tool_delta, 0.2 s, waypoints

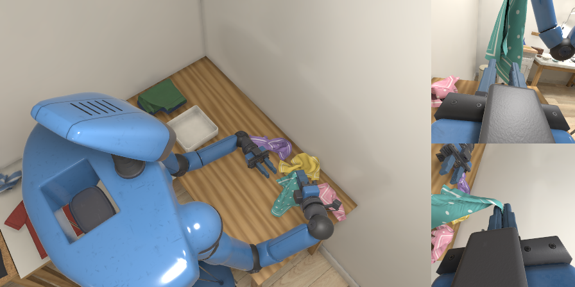R 240 1151 568, -12 30 95, 2 -95 31, 6. L 162 1354 684, 51 -16 -84, -86 0 -52, 26. Base. Camera 2378, -4 85 52, 100 5 0

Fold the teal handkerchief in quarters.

R500500500500500500495 L496499523501501501500 B500500500
